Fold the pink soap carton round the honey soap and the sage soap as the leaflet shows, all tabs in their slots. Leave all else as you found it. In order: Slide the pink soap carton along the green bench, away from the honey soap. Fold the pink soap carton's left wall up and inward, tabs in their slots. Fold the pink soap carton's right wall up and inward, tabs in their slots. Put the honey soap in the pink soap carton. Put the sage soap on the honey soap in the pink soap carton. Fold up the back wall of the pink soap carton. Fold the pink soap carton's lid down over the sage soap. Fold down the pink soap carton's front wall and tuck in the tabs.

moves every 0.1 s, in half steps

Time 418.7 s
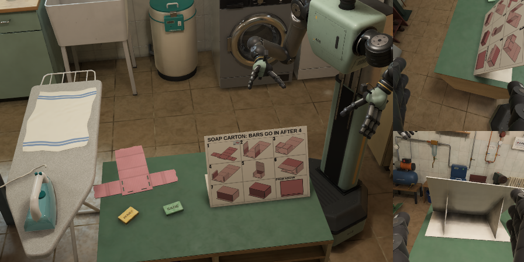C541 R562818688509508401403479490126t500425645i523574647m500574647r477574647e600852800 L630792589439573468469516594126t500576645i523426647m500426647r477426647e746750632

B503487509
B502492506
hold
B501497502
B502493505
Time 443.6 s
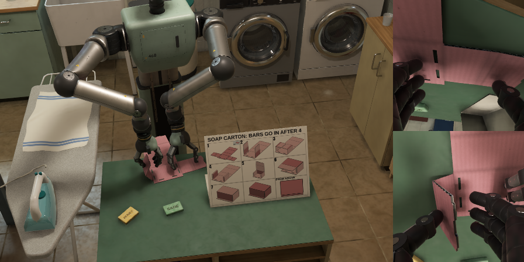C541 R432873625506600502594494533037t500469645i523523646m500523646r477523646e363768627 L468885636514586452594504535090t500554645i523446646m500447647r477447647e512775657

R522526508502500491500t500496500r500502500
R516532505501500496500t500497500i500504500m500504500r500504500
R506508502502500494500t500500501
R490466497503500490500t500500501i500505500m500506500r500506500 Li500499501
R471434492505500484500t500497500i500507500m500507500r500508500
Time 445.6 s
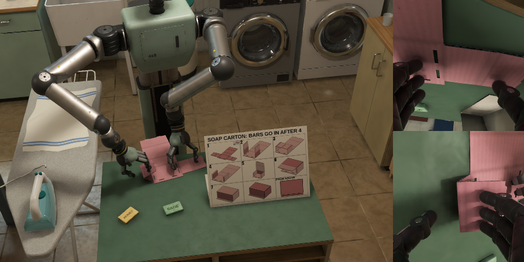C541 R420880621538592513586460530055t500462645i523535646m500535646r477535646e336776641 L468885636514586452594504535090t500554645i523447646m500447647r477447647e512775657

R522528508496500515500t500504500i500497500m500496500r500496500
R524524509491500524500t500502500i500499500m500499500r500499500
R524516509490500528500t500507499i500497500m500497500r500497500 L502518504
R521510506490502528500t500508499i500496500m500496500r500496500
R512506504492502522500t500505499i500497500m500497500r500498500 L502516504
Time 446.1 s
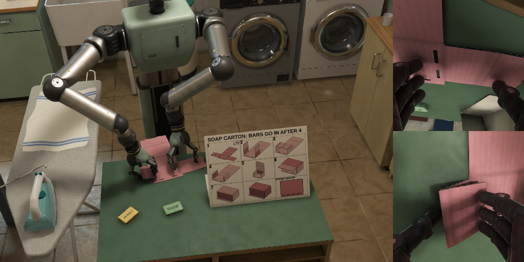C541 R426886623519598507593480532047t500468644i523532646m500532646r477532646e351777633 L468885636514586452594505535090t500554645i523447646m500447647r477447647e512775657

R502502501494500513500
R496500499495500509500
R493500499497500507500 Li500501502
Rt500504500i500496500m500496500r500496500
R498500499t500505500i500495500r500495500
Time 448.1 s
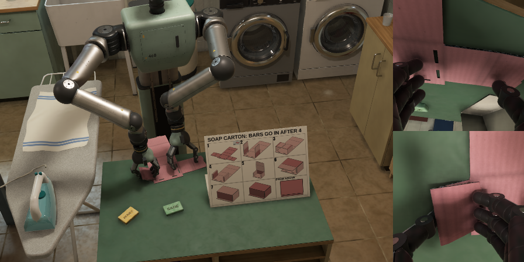C541 R426887623504600501594496533040t500469645i523527646m500527647r477528647e361776628 L467885636514586452594504535090t500554645i523447646m500447647r477447647e512775657

R509508505498500506500t500504499r500498499e528502491
R508506506t500517495i500492498m500491498r500491498
R508506506497500503500t500530489i500486496m500486496r500486496
R511506506t500534485i500482495m500482495r500483495
R511506506t500528488i500482495m500482495r500483495
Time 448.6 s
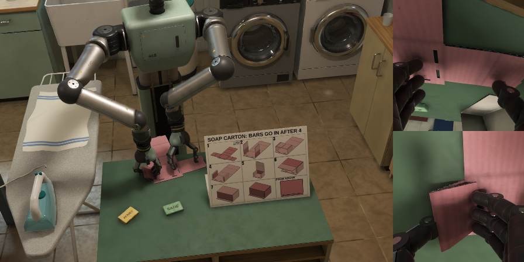C541 R428887623502600500595498532024t500482640i523524645m500523645r477523645e365776627 L467885636514586452594504535090t500554645i523447646m500447647r477447647e512775657

R511510506499500504500t500522491i500481494m500481494r500482494
Rt500519493i500482495m500482495r500482495
Rt500519492m500483495 Li500502502
R497508503t500519492
Rt500521491i500488497m500487497r500488497
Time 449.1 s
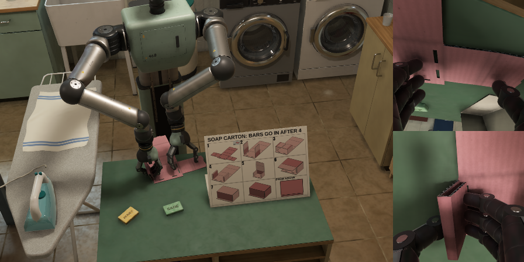C541 R430887624501600499595499532009t500488640i523514644m500514644r477514644e367776626 L468885636514586452594504535090t500554645i523446647m500447647r477447647e512775657

R496508502t500521490m500487496
R496508502r500487496
Ri500487495m500486495
hold
R494508501
Li500503502
hold
hold
R493508502
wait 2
R492506501t500513494i500492497m500491497r500492497 Li500503501
Rt500502500i500499500m500498500r500498500
R492504501t500499500i500501500m500501500r500501500
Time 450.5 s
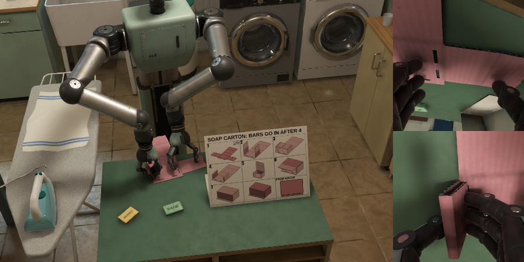C541 R430886624501600499595499533011t500487642i523516645m500515645r477515645e366776627 L468885636514586452594504535090t500554645i523446646m500447647r477447647e512775657

R492502501502500501500 Li500504502
R490496500506500489500t500499500 L500518503
R490490500509500479500i500500499m500500499r500500499
R490484500511500470500t500496500i500503500m500503500r500503500 L502516504
R491480498512498466500t500491502i500507501m500507501r500507501 L502516504503500490500
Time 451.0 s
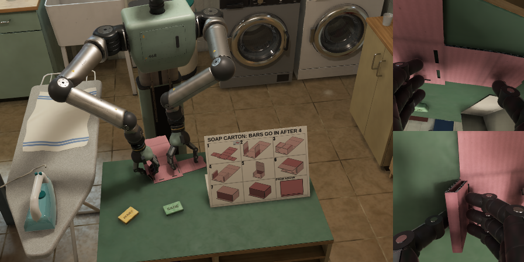C541 R428884623517598506593482532016t500484642i523518645m500518645r477518645e355776631 L467885635514587452594505535090t500554645i523447646m500447647r477447647e512775657

R493478499512498466500t500490502
R497478500511500468500t500492502m500505501r500505501
R509480502507500475500t500495502i500502501r500503501
R518486507505500484500t500497501 Li500502502
R524490509503500490500t500498501i500501501
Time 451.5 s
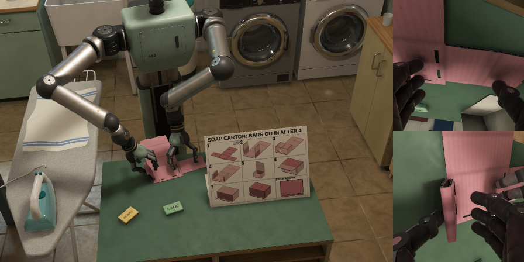C541 R430879624539591513586459530033t500473645i523524646m500524646r477524646e341777638 L467885635514587452594504535090t500554645i523448646m500447647r477447647e512775657

R528490510502500494500t500499500e505496497
R528492510501500496500m500501501e512494492
R525496510e516502490 Li500501502
R519498508t500504500
hold
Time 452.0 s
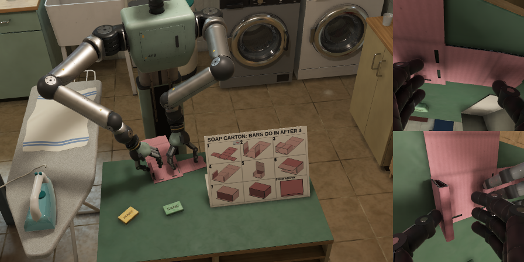C541 R434878626541590514585457530038t500469645i523525647m500525647r477524647e342777637 L467885635514587452594504535090t500555645i523448646m500447647r477447647e512775657

Rt500506500
Rt500507499
Rt500508499
Li500500502
Rt500508499
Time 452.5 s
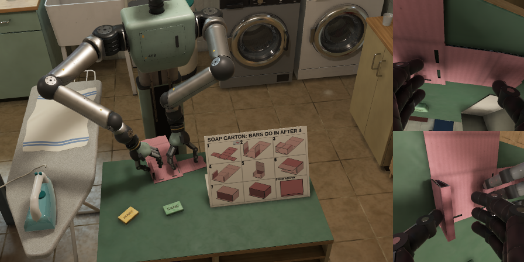C541 R434878626541590514585457530037t500471646i523525647m500525647r477524647e342777637 L467885635514587452594504535090t500555645i523448647m500447647r477447647e513775657

Rt500508498
Rt500508498
Rt500509498
R506500502500500503500
R503502503496500515500
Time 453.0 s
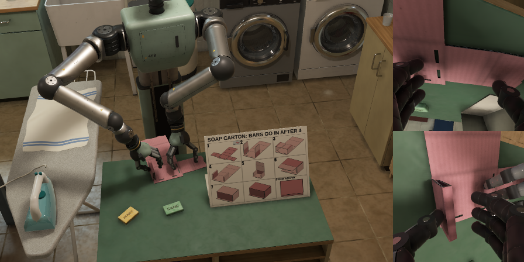C541 R434878626539591513586459530034t500473645i523525647m500525647r477524647e343777637 L467885635514587452594504535090t500555645i523448647m500447647r477447647e513775657

R502506501490500528500t500504499i500497500m500497500r500498500 L503512505
R499508502488500534500t500500499i500495500m500494500r500495500 L503490505502502491500i500499502
R496508499488500537500t500498500i500494500 L503466505502504494500t500498500i500502501m500501500r500501500
R493508499487500538500i500495500m500494500r500495500 L509454508503504505500t500497500i500500499
R493506502486500533500i500494500m500494500r500495500 L523458513506506518500t500491500i500503499m500504500r500504500e587458517
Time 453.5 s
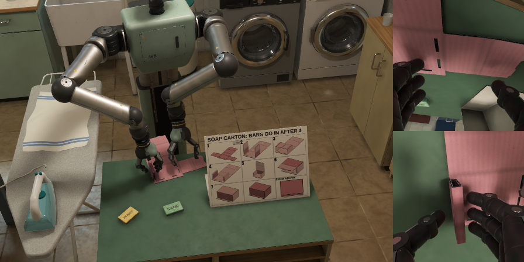C541 R432881625509600503594491533027t500474644i523519647m500518647r477519647e359774629 L469878637511588454594506533088t500553645i523448648m500448647r477448647e516771658

R497502503492500519500i500494500m500494500r500495500 L537472517510508532500t500499500i500497499m500501500r500501500e635454537
Ri500494500m500494500r500495500 L543482520512510543500t500498500i500500499m500504500r500504500e676472569
Ri500494499m500494499r500495500 L548486521511512550500t500499500i500504499m500504500r500504500e688486596
Ri500494499m500494499r500495500 L548484521511512553500t500497500i500508500m500506500r500506500e674500619
R499498502i500495500m500494500r500495500e507494498 L546482519513512554500t500494500i500510500m500507500r500507500e654522633
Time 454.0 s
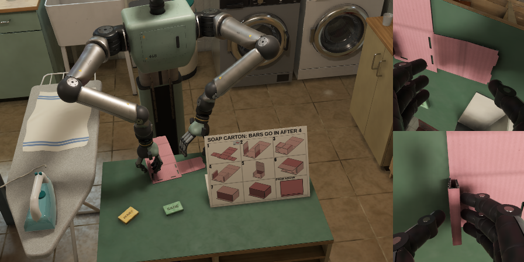C541 R432881625503600501594497533019t500473645i523511646m500510646r477512647e365773627 L479874641475590463589536527079t500549645i523451646m500453647r477453647e558764677

Ri500495500r500495500 L545484518513512554500t500491500i500511500m500509500r500509500e629548639
Ri500495500m500495500r500495500e504496498 L543490514510512554500t500492500i500512500m500511500r500511500e598564634
Ri500496500r500495500 L541498513510512552500t500493500i500505500m500505500r500505500e562562605
R500500500t500504499i500498499m500498499r500498499 L532512511507508536500t500496500i500505500m500505500r500505500
Rt500500501i500499500m500499500r500499500 L521524509503504518500t500496500i500504500m500504500r500504500
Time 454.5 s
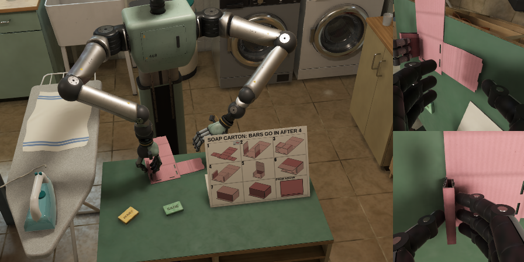C541 R432881625503600501594497533012t500474644i523505646m500504646r477506646e365772627 L490874645435572476568570523058t500540645i523464647m500464647r477464647e580776706

Rt500503500i500499500r500498500 L507536503t500495500e501538511
Rm500499500r500499500 L499542502500500503500t500497500i500501500e494542501
R494500501503500490500t500511496i500494497m500495497r500495497 L497530503t500490498i500505499m500505499r500505499
R492500501508500478500t500518493i500490495m500491495r500492495 L499512502t500498500i500501500m500501500r500501500
R487500500510500472500t500519493i500490495m500490495r500491496
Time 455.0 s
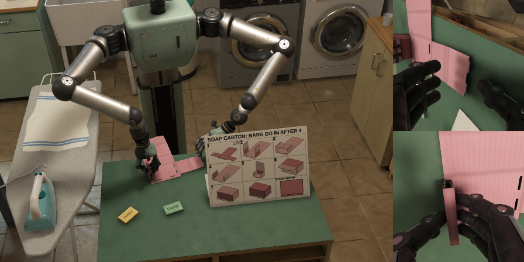C541 R431881624513599505594486532008t500478644i523503646m500503646r477503645e359773629 L491881645433570477566571524047t500533644i523468646m500469647r477468647e580783707

R488498498510500469500i500490495m500489495 Lm500498500r500498500
R488500498510500469500 Li500499500
R491500498510500472500r500491496 L497498500
R494500501505500481500 L488498496
R499500502502500491500 L475500493
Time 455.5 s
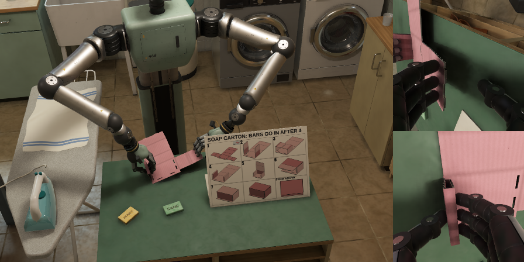C541 R429880624535593511588463531007t500478644i523503646m500503646r477503646e343776637 L489881645433571477567571524050t500534645i523467647m500467646r477467646e580783707

L469500490
Rt500514495i500492496m500491496r500492496 L468498489
R505500504497500510500t500505499i500497499m500497499r500497499 L468498492
R509500505492500522500t500499500i500501500m500501500r500501500 L469500493
R512500507490500528500 L481500495
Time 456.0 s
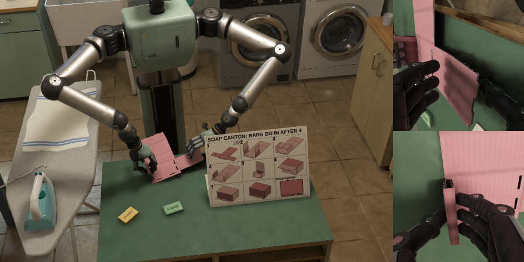C541 R430881624525596508591473532010t500477644i523505646m500504646r477504646e347776634 L480881642433571477567571524050t500534645i523467647m500467646r477467646e576786700

R511500506490500528500t500499500i500501500m500501500r500501500
R507500503494500521500r500501500
R505500504497500510500t500498500i500503500m500503500r500503500
R500498503t500493500i500508500m500508500r500508500
Rt500488500i500515500m500515500r500515500
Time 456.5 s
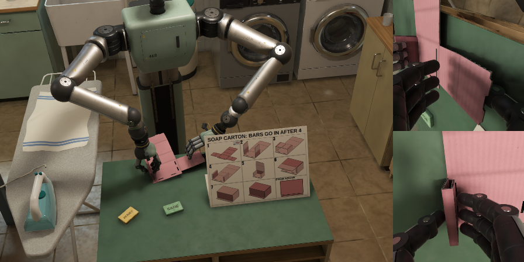C541 R432881625513599504594486533019t500472644i523510646m500509646r477510646e358774629 L480881641433571477567571524050t500534645i523467647m500467646r477467646e575786700

R497498500496500499500t500487501i500520501m500520501r500520501
R497498500490502500500t500487501i500520501m500520501r500520501 Lt500499500i500501500m500501500r500501500
R493500502477502499500t500487500i500517500m500517500r500517500 L500500503t500496500i500504500m500505500r500505500
R490500500463502498500t500487500i500514500m500514500r500514500e486500504 L502504504500500497500t500496499i500502500m500502500r500502500
R487500500457502496500t500487500i500513500m500513500r500513500 L503506503501500496500t500499500
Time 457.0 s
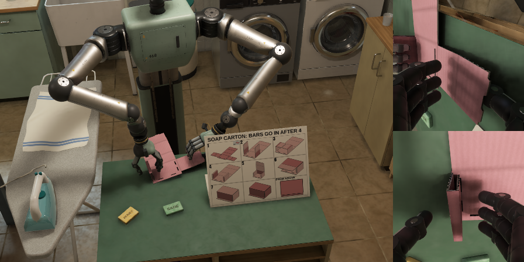C541 R430881624514598488594491534060t500456645i523534647m500534647r477534647e355774630 L480881642434571477567570524045t500532645i523470647m500470647r477470647e575786700

R488500498454504496500t500487500i500512500m500512500r500512500 L503506503t500497500i500503500m500503500r500503500
R490504500454504496500t500490500i500510500m500510500r500510500 L503506503500500497500t500494500i500507500m500506500r500506500
R492506501458502497500t500494500 L503508503501500496500t500491500i500510500m500509500r500509500
R492512501474502497500t500498500 Lt500498500i500501500m500501500r500501500
R494518501488502498500t500501500 Lt500491498i500504499m500504499r500504499
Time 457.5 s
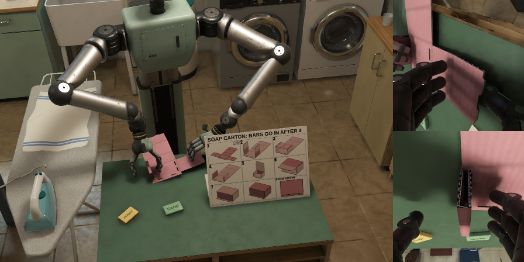C541 R428883622516587453595500532086t500443645i523547647m500547647r477547647e353781632 L481883642436573477569568524033t500526645i523476647m500475647r477475647e575786699

R497514500t500502500 Lt500498500i500502500m500502500r500502500
Rt500503500 Lt500496500i500505500m500504500r500504500
Rt500503500 Lt500502501m500504501r500504501
Rt500503500 Lt500495498i500502499m500502499r500502499
R499502502t500503500 Lt500487495i500505498m500505498r500505498
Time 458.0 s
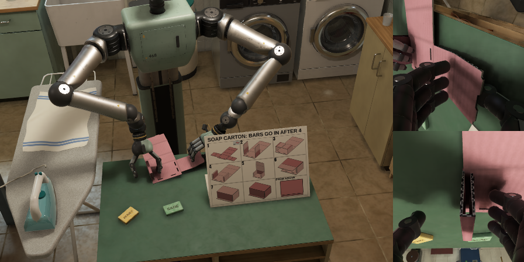C541 R428884622516586452595500532083t500447645i523547647m500547647r477547647e353782632 L481883642436573477569568524024t500521644i523481646m500480646r477480646e575786699

R499506502t500503500i500501500 Lt500480492i500508497m500508497r500508497
R499510502t500503500 Lt500484494
R499512502i500502500 Lt500488496i500506499m500507499r500507499
R499512502 Lt500514507i500494503m500495503r500495503
R499512502 Lt500518507i500492503m500493503r500493503
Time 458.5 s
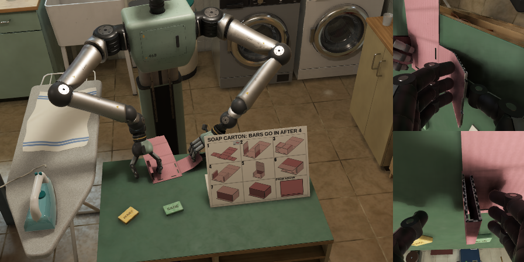C541 R428885622517586453595499532080t500450645i523547646m500547647r477547647e352783633 L481883642436573477569568524011t500513643i523485645m500485646r477485646e575786699

R497512500 Lt500519506i500493502
R497514500i500503501 Lt500511503i500498501
Ri500504501 Lt500501500m500499500r500499500
R496514502 Lt500496499
R496516502i500505502
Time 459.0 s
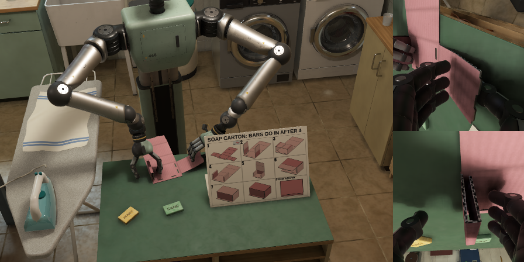C541 R428886622518586453595498532080t500450645i523546645m500547647r477547647e351783633 L481883642436573477569568524025t500523646i523481647m500481647r477481647e575786699

Ri500506502
hold
Ri500507502
hold
Ri500508502 L497498500501500498500t500497500i500502500m500502500r500502500
L483500496507500485500t500497499i500502499m500501499r500501499e477480458
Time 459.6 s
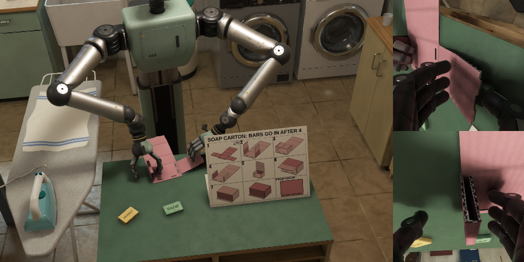C541 R428886622518587453595497532080t500450645i523546646m500547647r477547647e351783633 L481883642436574478569568524023t500521645i523481647m500481647r477481647e575786698

Ri500509502 L466500491511500468500t500493498i500504499m500503499r500503499
R494518501i500510502 L459500487514500457500t500489496i500506498m500506498r500506498
Ri500511502 L460500488517500454500t500485494i500508498m500508498r500508498
L474498491515500456500i500507498
Ri500511501 L485494493515500456500t500489496i500505499m500505499r500505499
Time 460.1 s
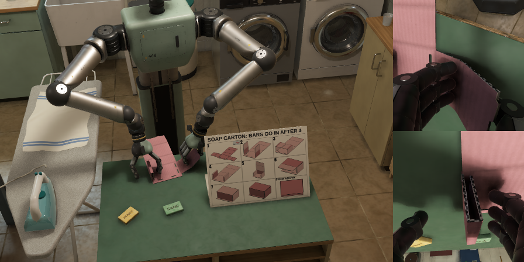C541 R428886622519587454595497533080t500450645i523546647m500547647r477547647e350783633 L473884640470595490589532532006t500512642i523489645m500489645r477488645e556778676

R499516502 L491494495515500456500t500490496i500504499
Ri500511501 L491496495515500456500r500504499e381470434
Ri500512501 L492496494514500457500t500489495i500505499m500504499e378472444
L494496495514500457500
Ri500512500 L494496495513500459500r500504499
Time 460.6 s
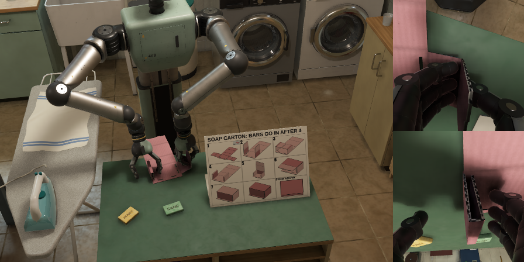C541 R428885622518587453595497532080t500450645i523547647m500547647r477547647e351783633 L471883639504600502594496533004t500512643i523490645m500490644r477490644e526771660

L494496498512500460500
L496498499509500474500t500489496i500504499m500502500
Li500504499m500502500r500502500
Ri500511500 Lt500490496i500504499r500502500
L502500501t500490495m500503499r500503499
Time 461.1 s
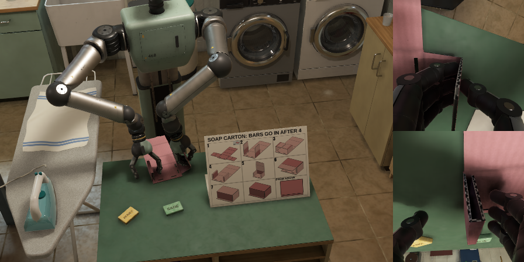C541 R428886622518587453595497532080t500450645i523547646m500547647r477547647e351783633 L471883639523597508592476532000t500509643i523492645m500492644r477492644e510771657

Lt500489495i500504499m500504499r500504499
Ri500512500
L499496502
L493486499
L488476496499500502500
L485472496499500504500r500504499
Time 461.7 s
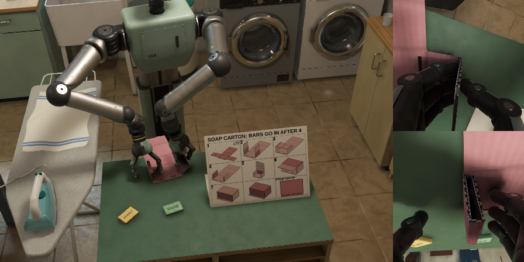C541 R428886622518587453595497532080t500450645i523548646m500547647r477547647e351783633 L469880638522597508592476532000t500509643i523493645m500493645r477492644e509769657

L484470495499498504500e496468499
Ri500512501 L482472493498498506500t500490496e489462501
L484476495498500506500t500494498i500503499m500503499r500503499e494470501
L493482499497500507500t500499499i500501499m500501499r500501499
L502484501497500510500t500501500i500500499m500500499r500500499
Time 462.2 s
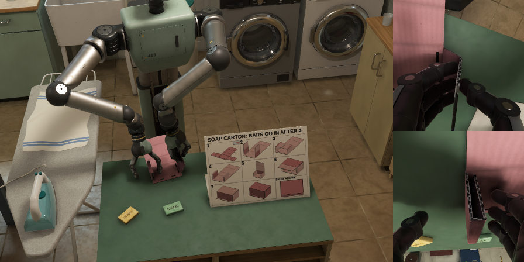C541 R427886622518587453595497532080t500450645i523550647m500547647r477547647e351782633 L465874636517598506593482533000t500509643i523492646m500491645r477491645e509763657

Ri500509500 L507488503497500510500i500499500
L506488502497500510500t500501500i500499500m500499500r500499500
L505490504497500510500i500499500m500499500
Ri500509501 L503492503497500510500t500504499i500497500m500496500r500496500
Ri500508501 L491494498494500513500t500509501i500491501m500492501r500492501
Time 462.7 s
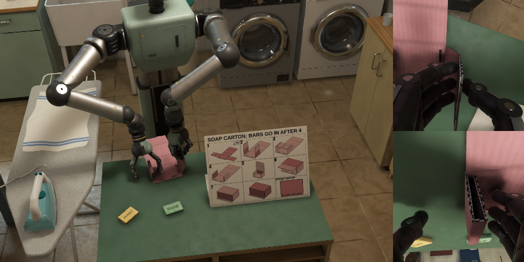C541 R428886622518586453595497532079t500450645i523550647m500547647r477547647e351782633 L466871637507600503594492533004t500511643i523490645m500489645r477489645e519761658

L481496495495500516500t500513501i500487501m500488501r500488501
R499518502 L475502493495500519500t500512501i500488501m500489501r500489501
L474508491493500518500t500509501m500492501
Ri500508501 L474516491496500515500t500506500
L476524491497500510500t500504500i500498500r500498500
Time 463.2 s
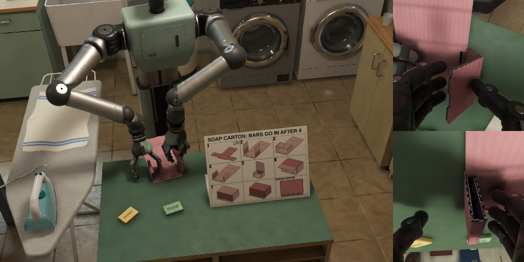C541 R428886622519587453595497532079t500450645i523549647m500547647r477547647e351782633 L459873634493600498594508533032t500525644i523476647m500476646r477476646e524764659

Ri500507500 L482532493498500506500t500503501
L490526497498500506500t500505501i500497500m500497500r500497500
L505492504497500510500t500503501i500497500m500496500r500497500e526494509
L521452509495500516500t500502500i500496500m500495500r500496500
L540430514494500521500t500506500i500493500m500493500r500493500
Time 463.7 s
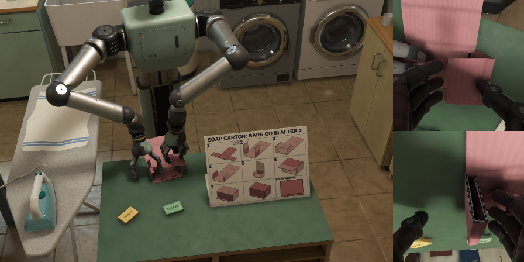C541 R428886622519587454595497533079t500450645i523550646m500547647r477547647e350783633 L458871634485599495593515533043t500532645i523472647m500472647r477472646e529764661

R499514504i500505502 L555432521492500522500i500492500m500492500r500492500
R499514504497500507500i500504502 L571456527494500521500
L578480530495500519500t500502500i500497500m500497500r500497500e614500572
R497518503 L583500531495500516500e600510576
Ri500505502 L574516527496500515500e583522573
